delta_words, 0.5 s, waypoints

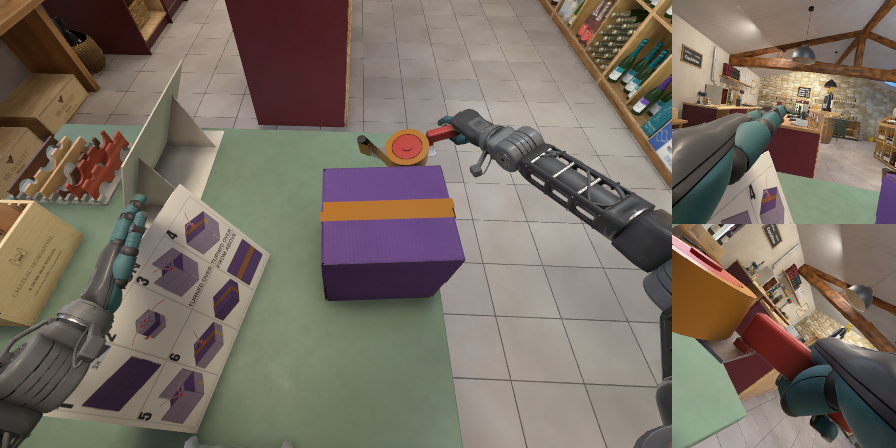R 321 574 639, 2 85 53, -50 -45 74, 0, tips 32 78 87, 21 98 125, 6 44 80, -8 22 69. L -284 467 237, 57 57 59, 40 43 -81, 29, tips 55 -104 74, 27 -143 96, 4 -153 102, -18 -144 98. Base. Head -25 58. Camera 752, 0 85 53, 100 0 0

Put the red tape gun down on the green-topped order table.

R right 38 down 115 near 28 tipnear 9 cw 11 tipleft 11t498513478i500498500m500500497r500500495 L right 0 close 1t500500500r501500500 B500500500
